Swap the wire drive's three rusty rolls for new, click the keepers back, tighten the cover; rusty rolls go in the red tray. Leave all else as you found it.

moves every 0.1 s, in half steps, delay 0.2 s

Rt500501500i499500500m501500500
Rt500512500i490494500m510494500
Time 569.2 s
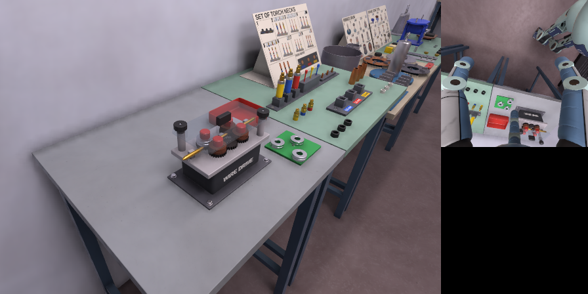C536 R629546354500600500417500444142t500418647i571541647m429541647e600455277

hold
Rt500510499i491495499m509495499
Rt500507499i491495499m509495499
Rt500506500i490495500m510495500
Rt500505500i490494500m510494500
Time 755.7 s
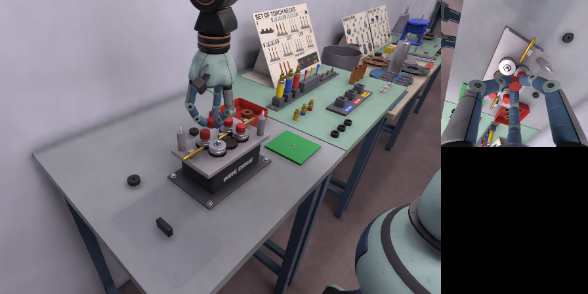C536 R500575376499600501427499568018t500484646i515509645m484509645e563461345

R503510499
hold
R500500500
hold
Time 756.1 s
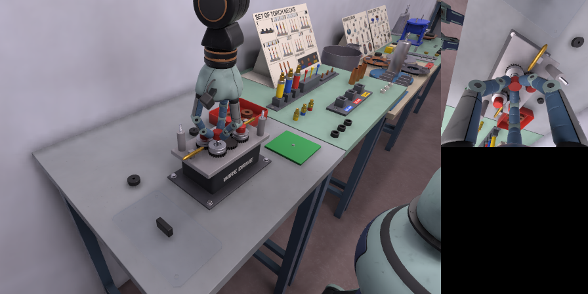C536 R502579374500600500427500568018t500484646i515509645m484509645e564461345

hold
R501504498
R501508498
R501510498i484492491m516492491
R500510500
R500508500
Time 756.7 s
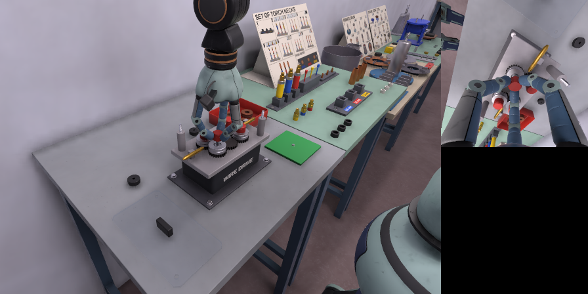C536 R502580374500600500427500568018t500484646i515509645m484509645e563461345

R500508500
R500508500
R500508500
hold
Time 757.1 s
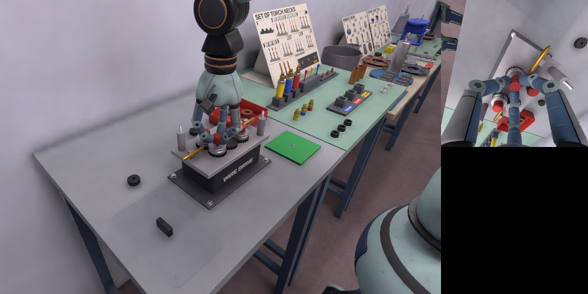C536 R502582373500600500427500568018t500484646i515509645m484509645e562462345

hold
hold
R500508500t500514493i481490489m519490489
R499518502t500515492i480490488m520490488
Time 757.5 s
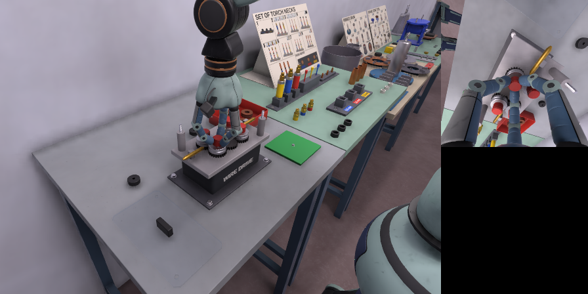C536 R502583373500600500427500568018t500484646i515509645m484509645e562462346

R499520502
R500522500i480490488
hold
Ri480488488m519489489
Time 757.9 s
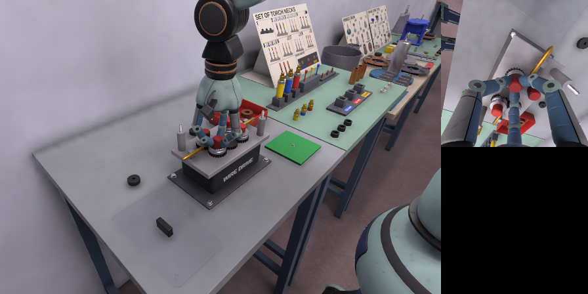C536 R502584374500600500427500568017t500485645i515509645m485508644e561463346

R498510499
R498500499
R498496499
R498494499
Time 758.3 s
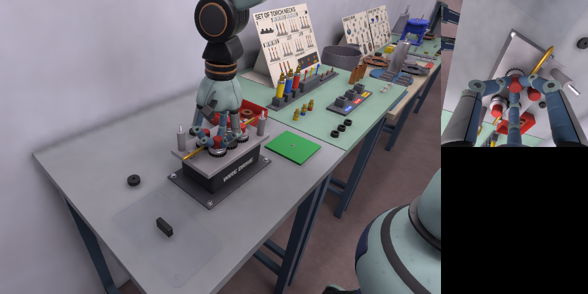C536 R502584374500600500427500568017t500485645i515509645m485508644e561463346

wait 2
R500496500t500512494i485492491m516492491
R500498500t500504499i495497498m506497498
Rt500499500i501500500m499500500
Rt500497500i502502500m497502500
Rt500495500i504502500m496502500
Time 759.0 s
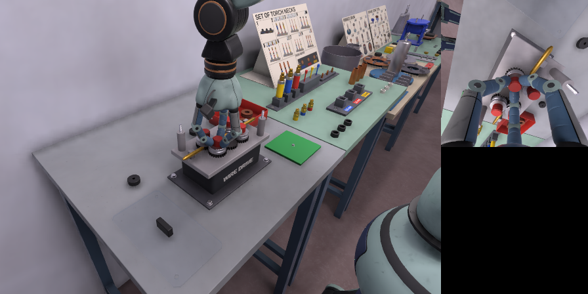C536 R502583374500600500427500568019t500484646i516509646m484509645e561463346

R500496500t500491500i507504500m493504500
R500480500i505503501m495503501
R497464496500508500500
R488460479500544500500t500498501i501501501m499501501
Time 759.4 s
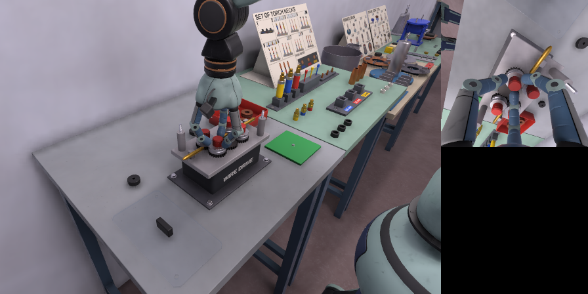C536 R502582374500600500427500568032t500476646i521512646m478512645e561463346

R473466455500582500500i501501500
R455492429500598500500
R441518411497604501500
R439540407497602501500
